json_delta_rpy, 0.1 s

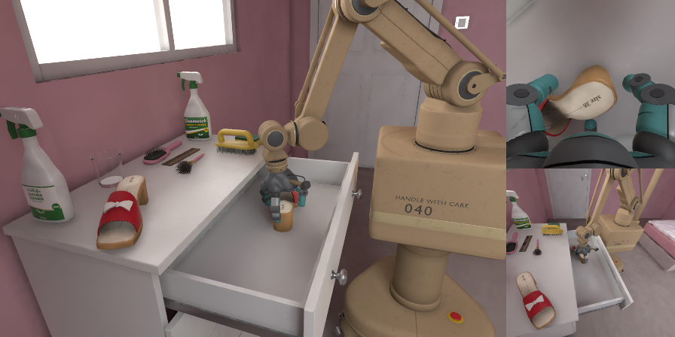R 279 -422 67, -4 9 -99, 56 -82 -10, 96, tips 0 -59 119, 50 29 120, -51 29 119. Camera 1072 -171 534, -85 -36 -38, -37 93 -5

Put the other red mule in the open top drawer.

{"arm": {"position": {"x": -0.1, "y": -0.1, "z": 19.7}, "rotation": {"roll": -0.8, "pitch": 0.0, "yaw": 1.9}}}
